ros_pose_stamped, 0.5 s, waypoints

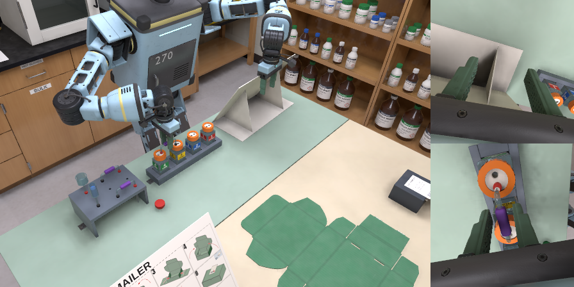R 381 -278 144, 0 0 -100, -100 -1 0, 28. L 503 159 262, 0 0 -100, 12 -99 0, 62. Base. Camera 1244 -887 1044, -53 54 -65, 70 71 2
right_pose: {position: {x: 0.3815, y: -0.2781, z: 0.1437}, orientation: {x: 0.710, y: -0.704, z: -0.001, w: 0.002}}
right_gripper: {position: 0.0280}
left_pose: {position: {x: 0.5026, y: 0.1594, z: 0.2616}, orientation: {x: 0.998, y: 0.061, z: 0.002, w: 0.001}}
left_gripper: {position: 0.0624}
base: {forward: 0.0000, left: 0.0000, turn_left: 0.000}

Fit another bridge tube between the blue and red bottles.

right_pose: {position: {x: 0.3886, y: -0.3080, z: 0.1853}, orientation: {x: 0.706, y: -0.708, z: 0.001, w: -0.001}}
right_gripper: {position: 0.0340}
left_pose: {position: {x: 0.5033, y: 0.1595, z: 0.2615}, orientation: {x: 0.998, y: 0.059, z: 0.002, w: 0.000}}
base: {forward: -0.0001, left: 0.0000, turn_left: 0.000}
